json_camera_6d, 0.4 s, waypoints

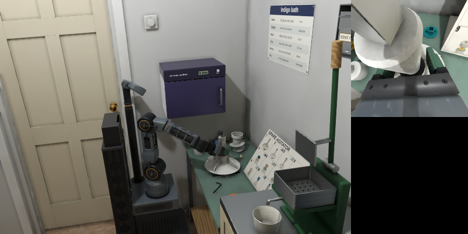R 288 199 1762, 75 24 62, 57 25 -78, 71. Base. Camera 963, -6 -93 -36
{"arm": {"position": [0.288, 0.199, 1.762], "rotation": [0.342, -0.938, -0.057, 0.567, 0.254, -0.783], "gripper": 0.071}, "base": [0.000, 0.000, 0.000]}

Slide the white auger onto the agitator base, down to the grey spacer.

{"arm": {"position": [0.254, 0.197, 1.736], "rotation": [0.342, -0.938, -0.057, 0.567, 0.254, -0.783], "gripper": 0.094}, "base": [0.000, 0.000, 0.000]}
